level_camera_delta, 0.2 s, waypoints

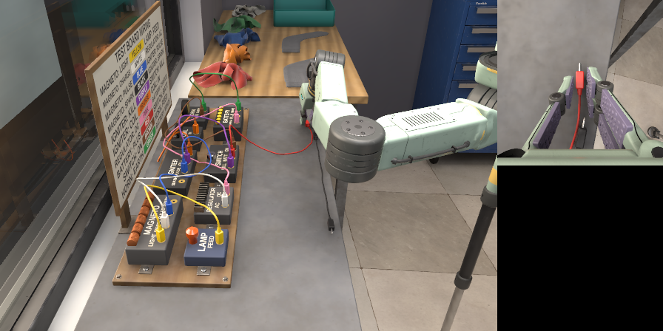R 165 567 1177, -8 84 54, 99 0 16, 18. Base. Camera 594, -1 52 85, 100 2 0

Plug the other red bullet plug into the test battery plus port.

R500501500500500500482
